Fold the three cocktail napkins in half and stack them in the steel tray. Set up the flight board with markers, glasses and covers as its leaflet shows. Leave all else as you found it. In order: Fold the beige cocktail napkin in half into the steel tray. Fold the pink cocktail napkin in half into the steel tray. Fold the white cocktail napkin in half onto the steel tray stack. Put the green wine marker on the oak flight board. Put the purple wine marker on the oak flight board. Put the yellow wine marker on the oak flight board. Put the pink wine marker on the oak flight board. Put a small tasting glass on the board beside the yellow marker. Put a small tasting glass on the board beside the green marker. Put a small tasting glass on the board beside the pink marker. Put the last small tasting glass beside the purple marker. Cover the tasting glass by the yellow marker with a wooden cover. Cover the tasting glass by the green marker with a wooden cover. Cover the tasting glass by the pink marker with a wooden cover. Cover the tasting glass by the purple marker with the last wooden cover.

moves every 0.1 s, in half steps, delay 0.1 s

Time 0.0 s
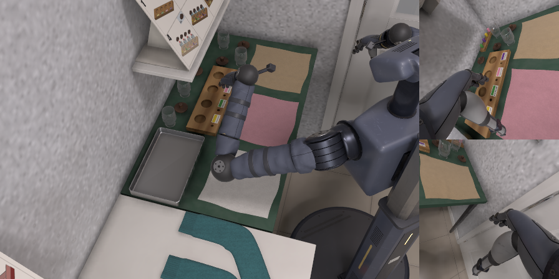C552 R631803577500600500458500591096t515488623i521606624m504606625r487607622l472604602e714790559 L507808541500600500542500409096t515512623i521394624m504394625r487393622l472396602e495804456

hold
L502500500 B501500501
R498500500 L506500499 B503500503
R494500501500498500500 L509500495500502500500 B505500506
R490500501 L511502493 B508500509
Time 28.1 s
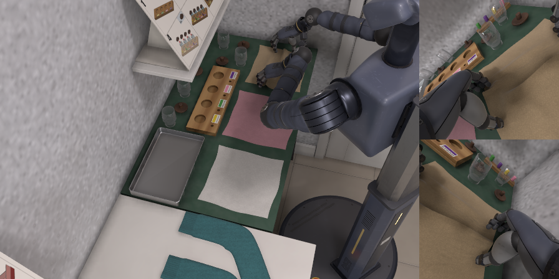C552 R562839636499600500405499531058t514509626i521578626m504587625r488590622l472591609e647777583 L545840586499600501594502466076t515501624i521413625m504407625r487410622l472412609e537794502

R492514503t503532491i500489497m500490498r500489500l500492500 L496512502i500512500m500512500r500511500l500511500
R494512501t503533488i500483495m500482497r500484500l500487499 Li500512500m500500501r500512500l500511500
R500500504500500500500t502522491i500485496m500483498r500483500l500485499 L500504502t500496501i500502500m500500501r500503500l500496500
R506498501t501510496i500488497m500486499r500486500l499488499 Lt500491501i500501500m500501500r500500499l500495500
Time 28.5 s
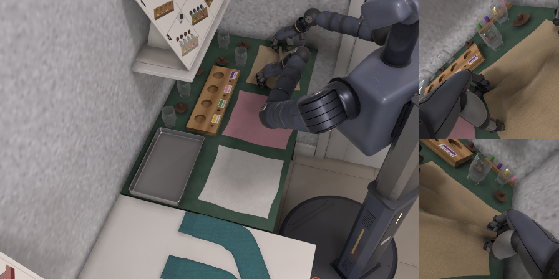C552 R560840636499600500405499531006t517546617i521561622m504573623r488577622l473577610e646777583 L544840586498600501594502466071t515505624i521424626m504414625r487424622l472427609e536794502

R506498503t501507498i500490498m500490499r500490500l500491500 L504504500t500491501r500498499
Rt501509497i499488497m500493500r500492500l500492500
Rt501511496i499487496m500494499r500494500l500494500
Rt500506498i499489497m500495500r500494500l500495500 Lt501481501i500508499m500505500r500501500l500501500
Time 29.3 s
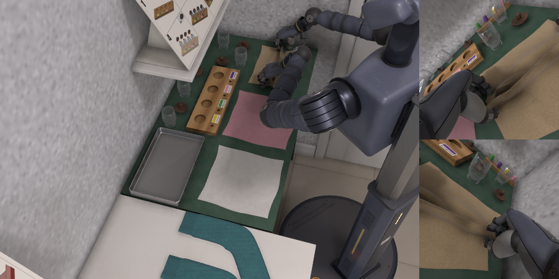C552 R561840636499600500405499531001t516543620i521558624m504560624r488558622l472559609e647777584 L545840586499600501594501466024t516470623i521439622m504423624r487424621l472422609e537794503

Rt499495502r500497500l500497500 Li499515497m500515498r500515500l500515500
Rt499495502i500501501m500500501 Lt501489496i500514497m500514499r500514500l500513500
Lt501490496r500510500l501509500
Rr500499500 Lt501492498i500513497m500505501r500508500l501507500
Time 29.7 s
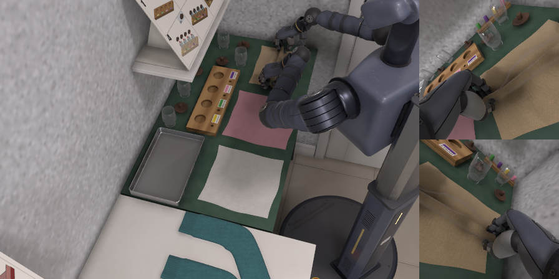C552 R561840636499600500405499531005t515537623i520556624m504559625r488554622l472556609e647777584 L544840586499600501594502466002t517460620i521446623m504439622r487439621l472438609e536794503

Rl500499500 Lt500496499i499512497r500507500l500507500
Rt500498501r500499500 Lt499500500i499509498r500506500l500506500
Lt499501501i499508499m500501501r500505500l500506500
Rt500497501 Lt499503501i500506499r500504500
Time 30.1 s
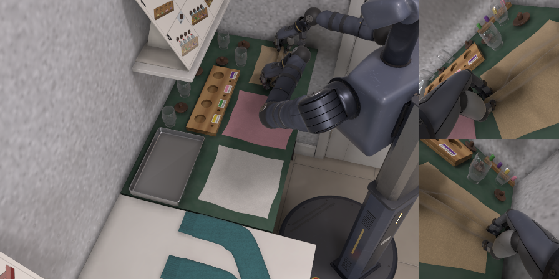C552 R561840636499600500405499531006t515537623i520556625m504559625r488553622l472555609e647777584 L544840586499600501594502466002t516463621i521448625m504442623r487448622l472445610e536794502

Rr500499500l500499500 Lt499503502i500505499m500500501
R502502500m500499500 L504504500m500501501r500503500l500503500
Lt500502501
hold
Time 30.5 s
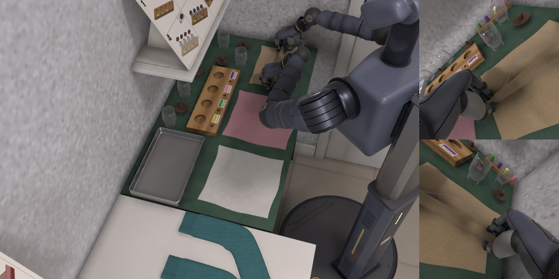C552 R561840636500600500405499531006t515536624i520557625m504559625r488552622l472554609e647777584 L544840586499600501594502466004t515466623i521450625m504443625r487452622l472450610e536794502

hold
Lt500502501
hold
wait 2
R500502500 L502504500
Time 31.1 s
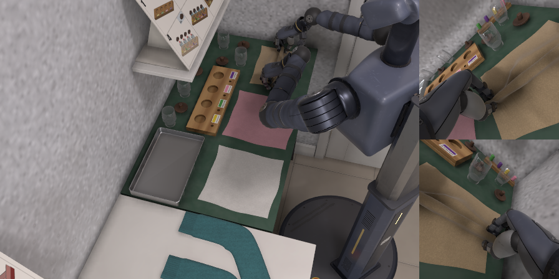C552 R561840636499600500405499531006t515536624i520557625m504558625r488552622l472554609e647777584 L544840586499600501594502466004t515466624i521451625m504443625r487453622l472451610e536794503

hold
R500504500 L502506500
R500508500 L502508500
hold
R500510500 L502510500
hold
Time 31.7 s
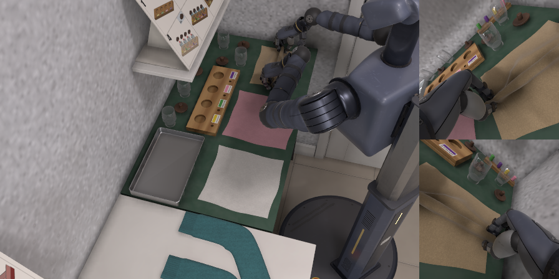C552 R561840636499600501405499531006t515536624i520556625m504558625r488552622l472554609e646777584 L544840586499600501594502466004t515466624i521451625m504443625r487453622l472451610e536794503

R500512500
L502512500
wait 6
Rt500495501i501503501m500503501r499503501l499503501 Lt500505501i500498501m500497501r500497501l499497501
R500514500t500480503i501519504m500518503r499516503l497515502 Lt499519503i501479504m500483503r498481504l495484503
Rt500464503i501537503m500532503r499539503l498537499 Lt500533503i501457503m500462502r499455503l497457498
Rt500457501i500540502m500537502r500541500l500541494 Lt500540501i500452501m500457501r500451499l500456495
R502518500498500498500t501459497i500542496m501531499r501530498l502527494 Lt501539497i499458496m500463497r501465497
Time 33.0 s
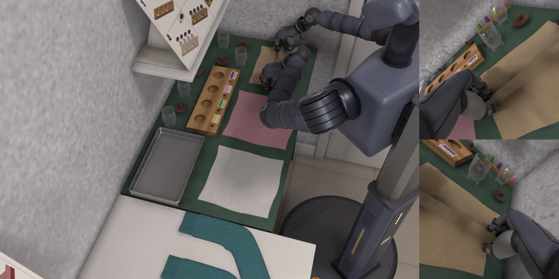C552 R561839636499600501405499531026t515527626i521565627m504571627r486568625l469570612e646777584 L544839586499600502594502466024t515473626i522438628m504431627r485434626l467434613e536794503

Rt502462492i500522494m500522496l503511496 Lt501541492i498475494r502484497l502487495
R512518501t503468490i500508497m500513497r501510498l502507497 L512516497t501541489i500489497m500494498r501493498l502492496
Rt501487495i500503499m499513498l501507497 Lt501535488i500496498m500500501
Rt499505502i500501500m499511499l500505497 Lt501517492i501500500m500502501l502497499
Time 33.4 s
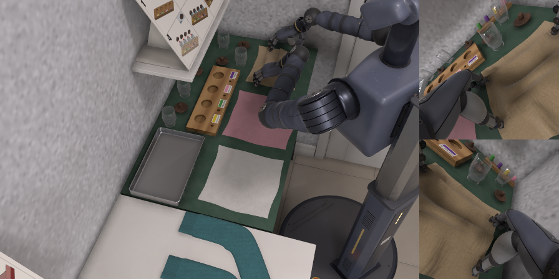C552 R561840636499600501405499531096t516483621i521602625m505599625r487599623l472598606e647778583 L544840586500600501594501466096t515511623i521396625m504395624r487398623l470401605e536794503

R496510504t500511505m498509500r500501499 L496506504t499493503i500501500m501504501l501499499
Rt499511504i500501500 Lt499484507m501505501
Rm498508500 Lt499483507
Rt499506502i500497501m499497501r500494500l500498502 Lt501491504
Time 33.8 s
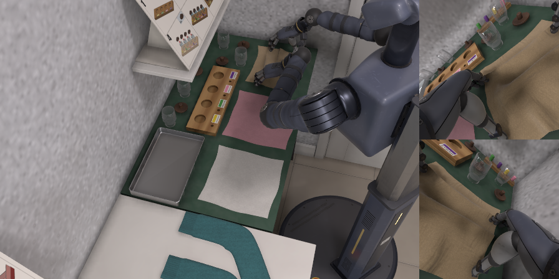C552 R561840636499600501405498531096t516487623i521603625m505604624r488604622l472602603e647778583 L544840586498600501594502466096t515519620i521396625m504395625r487396622l473400605e537794503

Rt500510503i500495501m499493501r500491500l500493504 L500506502t500493502m501504501
Rm499492501 Lt500493502m501505501
R500512500 Lt500492502
Rt500508502i500497501m500494501 Lt500493502m501505501
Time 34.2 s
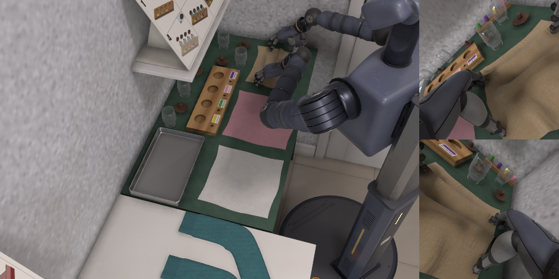C552 R561840636499600501405499531095t515490624i521600626m504602625r488596622l472597606e646777583 L544840586498600501594502466096t515513623i521396625m504395625r487396622l473401605e537794503

Rt500506501i500498500 Lt500494502
Rt501504501i500499500m500495500 L500508502t500494502m501505501
Rt501502501 Lt501494502i500501501
R502512500r500499500l500499500 L500508502m501505501
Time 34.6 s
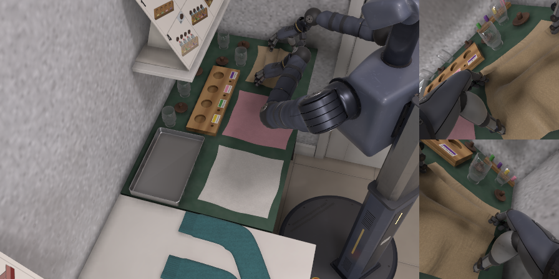C552 R561840636499600501405499531093t514492624i521599626m504601625r488595622l472595607e646777583 L544840586499600501594502466096t515511623i521396625m504396625r487396622l473401605e537794503

Rr500498500 Lt501494501
Rt501501501m500496501
hold
Ri501500500 Lt501494502
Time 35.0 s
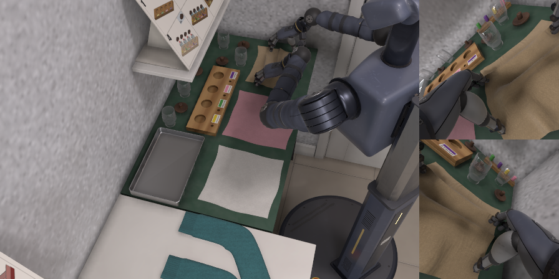C552 R561840636499600501405499531093t514492624i521599626m504600624r488593621l472594607e646777583 L544840586499600501594502466096t515510624i521397625m504396625r487396622l473401605e537794503

Lm500506502
R502512500 Lt501494501
hold
Lm501506501
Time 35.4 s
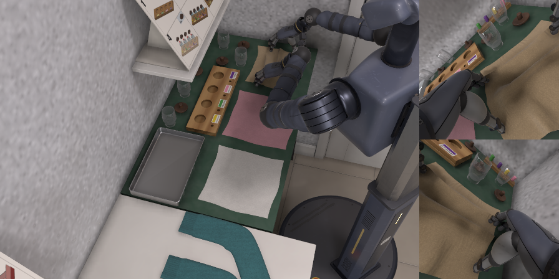C552 R561840636499600501405499531093t515492624i521599626m504600625r488593622l472594607e646777583 L544840586499600501594502466096t515509624i521397625m504397626r487396622l473401605e537794503

hold
Lm501505500
Lt501498500
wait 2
L500508500500500500500
R502510500498500500500
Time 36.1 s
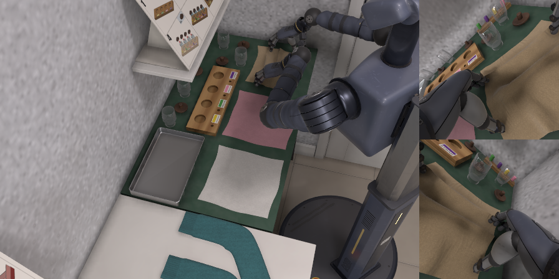C552 R561840636499600501405499531093t514491624i521599626m504600625r488593622l472594607e646777583 L544840586498600501594502466096t515508623i521397625m504397625r487396622l473400605e537794503

R504508500500500502500 L502506500500500502500
R504508498500500504500 L502506500502500504500m500503500
R504508498502500504500i499500500 L502506500501500506500
R504508498501500506500r500499500l500499501 L502506500501500506500m499497500
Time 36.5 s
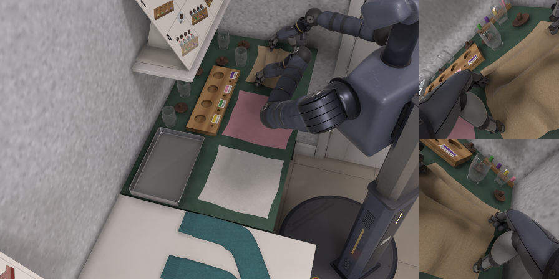C552 R561840636497600501405497531091t515492624i522599626m504597625r488593622l472594607e647778583 L545840586497600502594503466093t515507623i521397625m505401626r487396622l473400605e537795502

R504508498501500506500t501498500i500504500m500507500r500509500l500508497 L504506500501500506500m499496500
R504508498501500506500t501497500 L504506498501500508500
R506510499501500508500r500509500 L504506498501498508500
R508510499501500508500t501496499i500501500r500504500 L504506498503498508500m500499500
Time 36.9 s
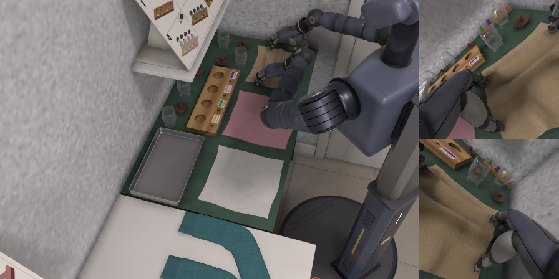C552 R561839636494600502405494531094t514493625i521602625m504602626r488600622l472599605e650779583 L545839586494600503594507466093t515506624i521397625m504398626r487396622l473400605e537795503

R508510497501500508500t501495499 L506506499503500508500t502500501
R510512497501502508500 L508508499
R514514498t502493498 L512510497501500506500t502501500
R519516496502500504500 L517510496
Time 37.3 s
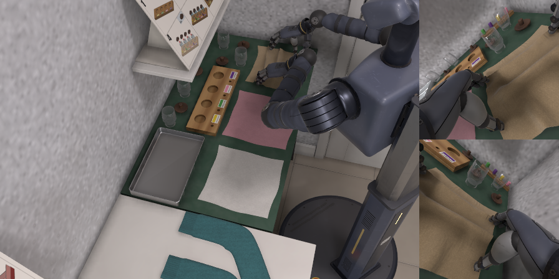C552 R562838636489599503406489531094t514494625i521603625m504603625r488604622l472601604e653780582 L546838586490599504594511467092t515504625i521397625m504397626r487396622l473400605e538795503

R521516496t503491497 L521510494t503503499
R523516494t503489497 L523510494
R525516495t503487496 L523510494t504507499
R525516495t503486496 L525510495500500504500
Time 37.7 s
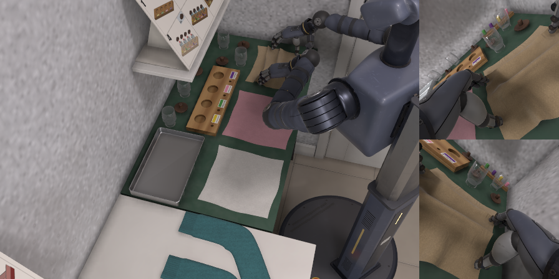C552 R564838635488599504406487531091t514497625i521603625m504603625r488604622l472601604e657781582 L548838585488599505594513467084t515496625i521397625m504397626r487396622l473400604e540795503

R523514494t502488496 L525510493
R521514494t501492497 L523510493
R521514496500500504500t502494498 L523510494t504511499
R519512496t501497499 L523510494
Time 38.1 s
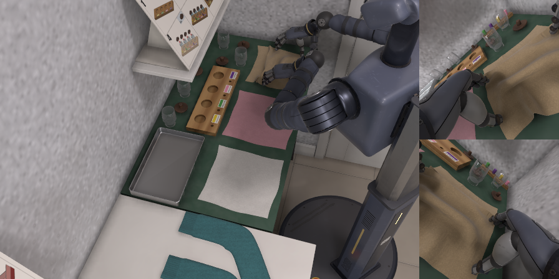C552 R568839634488599504406487531096t517488622i521603625m504604625r488603622l472601604e661781581 L552838583487599505593514467081t517493625i521397625m504397626r487396622l473399604e541796503

R519514494t500497499 L521510492t503512499
R519514494t500496498 L521510492500500502500
R519514494t501495498 L521510494
R517514496t499494498 L519510496
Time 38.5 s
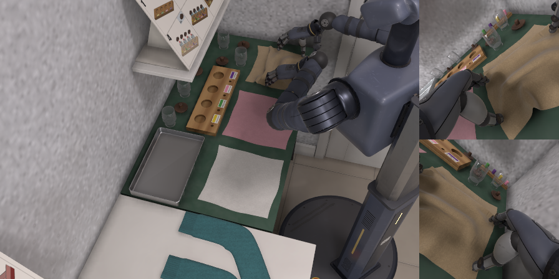C552 R570838633487599504406486531095t517493624i521603625m504604625r488603622l472601604e664781581 L555838582487599505593514467081t518493625i521397625m504397626r487396622l472399604e543797502

R514514498t501494498 L517508496
hold
R510514499t498494498 Lt500512499
Rt501493498
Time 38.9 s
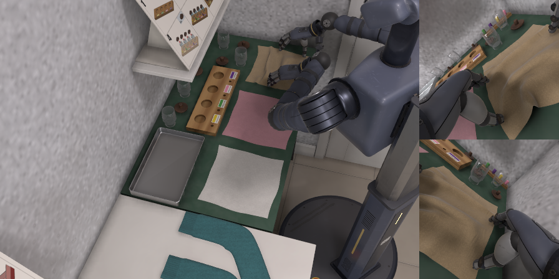C552 R572838633487599504406486531092t518496624i521603625m504604625r488603622l472601604e665781581 L557838582487599505593514467082t519494625i521397625m504397626r487396622l472399604e544797502

Rt500494499 Lt499511498
Rt498495499
Rt501495499 Lt498511498
Rt501496499 Lt498510499
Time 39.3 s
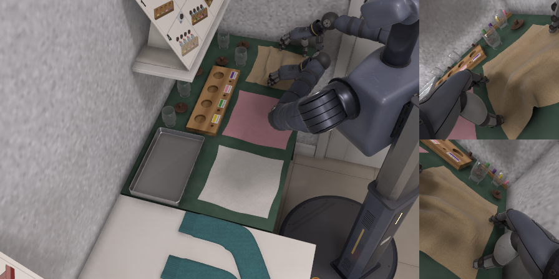C552 R572838633487599504406486531091t518497624i521603625m504604625r488603622l472601604e666781581 L557838582487599505593514467083t519496625i521397625m504397626r487396622l472399604e544797502

Rt501497500 Lt498509499
hold
Rt501497500
R504514498t502497500 L504506498t498509499
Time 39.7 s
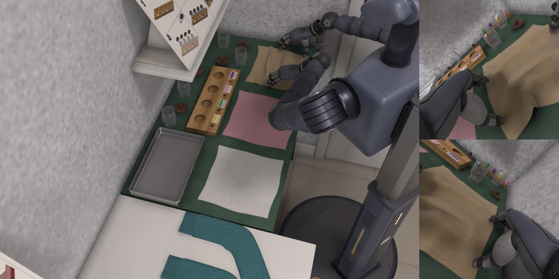C552 R572838633487599504406486531091t519497624i521603625m504604625r488603622l472601604e666781581 L557838582487599505593514467084t518496625i521397625m504397626r487396622l472399604e544797502

R502510498t500497499 L504502500e494496503
R500504498500500500500 L502496500498502500500t497508499e487490507
R498496500500500498500 L498488502498502498500e483488508
R492488501500498498500 L491484505496502496500t499504500e481486510
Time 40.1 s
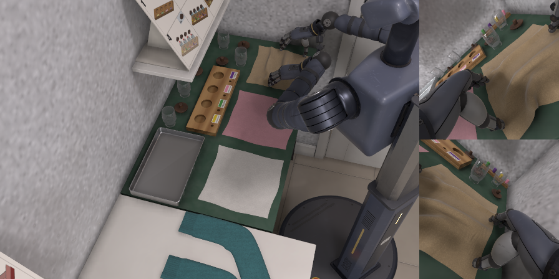C552 R573838633488599503406488531091t519497624i521603625m504604625r488603622l472601604e666781581 L557837582487599504593513466092t516504624i521397625m504397626r487396622l472399604e543796503

R481484504498498496500t498497501 L483484506497500494500t500505500e477484509
R475488505499500494500t497496501 L475490507497500492500t500504500e475482507
R471494507499500494500t497497500 L471498511497500492500e475484505
R471500509499498494500 L471502511497500494500e479488504
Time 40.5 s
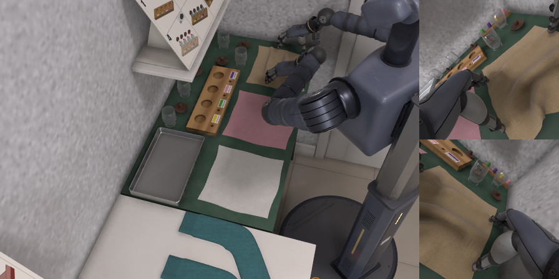C552 R569836634492600503405492531096t517492624i521603625m504604625r488603622l472601604e662779582 L554835583492600502594508466096t515509624i521397625m504397626r487396622l472399604e538793505

R471502509499498494500t499499500 L473502511499498494500e482492502
R473504509499498494500t499499500 L475504511499498494500
R475506507499498494500 L475508509499500494500
R479510506499500494500 L479512506498500496500
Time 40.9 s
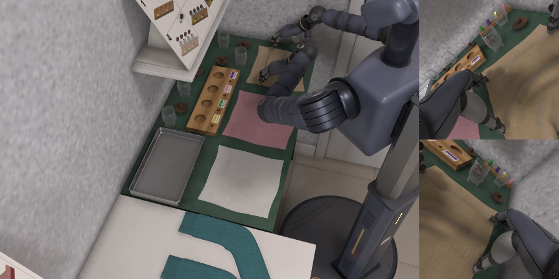C552 R563837636497600501404497529096t515490624i521603625m504604625r488603622l472601604e652778584 L548836585497600500594503467096t515509624i521397625m504397626r487396622l472399604e535791506

R488516503 L488518503
R498516500 L496518502
R500512500 L500512500500500500500
R502508500 L502508500
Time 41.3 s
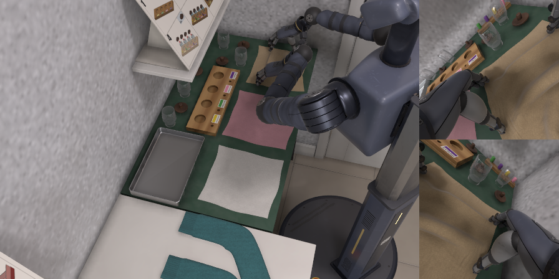C552 R561839636499600500404499529096t515490624i521603625m504604625r488603622l472601604e647778583 L546839586498600500594501467096t515509624i521397625m504397626r487396622l472399604e534791505

L500504500
hold
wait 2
Rt500506501i500493500m500495500r500496500l500496502 Lt500494500i500505500m500504499r500505500l500504502
Ri500491500
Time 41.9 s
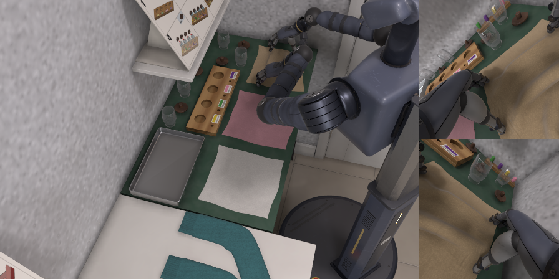C552 R561840636499600501404498530096t515490624i521603625m504603625r488603622l472601604e647778583 L546839586498600500594501467096t515509624i521397625m504397626r487396622l472399604e534791505

Ri500496500r500496500l500496502 Li500505500m500504500r500505500l500504502
Ri500498499m500495500r500496500 Li500504500m500506501r500505500l500502501
Ri500499500m500494500r500495500 Lm500505500
hold
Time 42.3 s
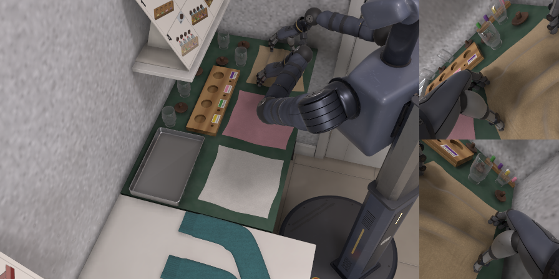C552 R561840636499600501404499530089t515493624i521595625m504600625r488598622l472596607e647778583 L546839586499600500594501467086t515505625i521405626m504403626r487403622l473404607e534791505

Rm500496500 Lt500498500
Rt500504500 Lt500494501i500504500m500502500r500506500l500504502
Rt501505500 Lt500482501i500510500m500506500r500507500l500506502
Rt501503500m500499500r500498500l500498501 Lt501473500i500514500m500508500
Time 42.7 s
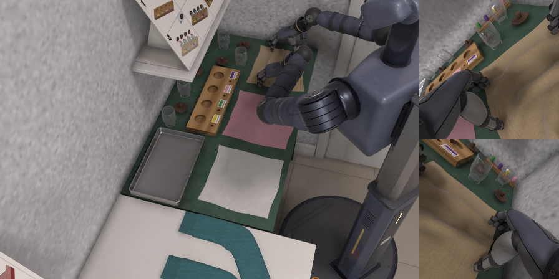C552 R561840636499600501404499530086t514494624i521594625m504597625r488595622l472596607e647778583 L546839586499600500594501467080t515502625i521408626m504406625r487408622l473406608e534791505

Rt501514502i500492501m500495501r500494500l500495502 Lt501480500i500509500r500504500l500503501
Rt501527501i499485500m500491500r500494500l500494502 L498502500500500500500t501489499i500506500m500506500r500507500l500505500
Rt501528501i499485500m500490500 Lt500495499i500505500m500508500r500511500l500510500
Rt501521501i500492500r500497500l500497501 Lt500498499i500506500m500508500r500512500l500512500
